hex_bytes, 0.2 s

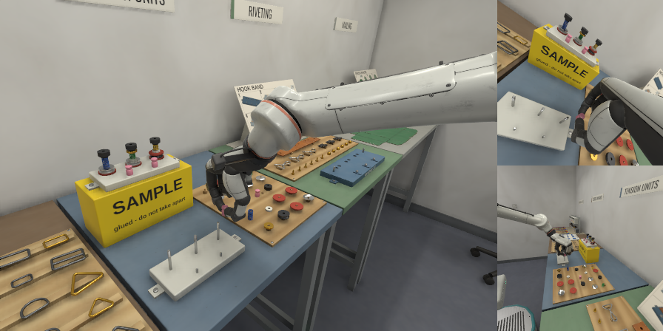R -35 373 532, 1 100 1, -60 -1 80, 0, tips 24 51 154, 26 80 156, 9 64 89, -15 61 79, -31 59 72. Camera 441, 2 42 91, 100 -5 0

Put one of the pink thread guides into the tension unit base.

9EA6D17E18007FD728FFF800800800800800800800800800800800800800800800
